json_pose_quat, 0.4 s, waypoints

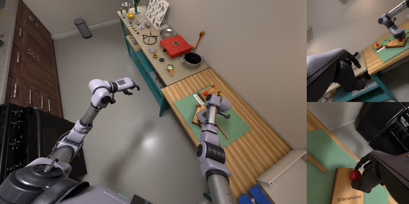R 562 -236 950, 24 -11 -97, -80 54 -26, 18, tips 15 26 124, 23 72 126, 5 45 64, -12 42 57, -28 39 52. L 500 275 1147, 28 -20 -94, -77 53 -34, 24, tips 15 -20 125, 23 -73 125, 5 -44 74, -11 -40 66, -27 -38 59. Base. Camera 217 24 1720, 40 17 -90, 38 -92 0
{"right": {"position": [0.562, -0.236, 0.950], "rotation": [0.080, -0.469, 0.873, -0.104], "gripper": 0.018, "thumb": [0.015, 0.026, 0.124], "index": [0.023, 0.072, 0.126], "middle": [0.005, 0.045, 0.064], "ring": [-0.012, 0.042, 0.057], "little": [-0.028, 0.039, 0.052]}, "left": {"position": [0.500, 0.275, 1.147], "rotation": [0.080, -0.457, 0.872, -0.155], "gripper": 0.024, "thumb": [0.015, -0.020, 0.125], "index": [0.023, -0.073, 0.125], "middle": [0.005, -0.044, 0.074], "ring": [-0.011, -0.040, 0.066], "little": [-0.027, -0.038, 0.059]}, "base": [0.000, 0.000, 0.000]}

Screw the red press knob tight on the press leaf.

{"right": {"position": [0.565, -0.237, 0.949], "rotation": [0.030, -0.038, 0.990, -0.131], "gripper": 0.003, "thumb": [0.017, 0.034, 0.122], "index": [0.022, 0.063, 0.124], "ring": [-0.011, 0.041, 0.057], "little": [-0.027, 0.039, 0.053]}, "left": {"middle": [0.005, -0.043, 0.074]}}
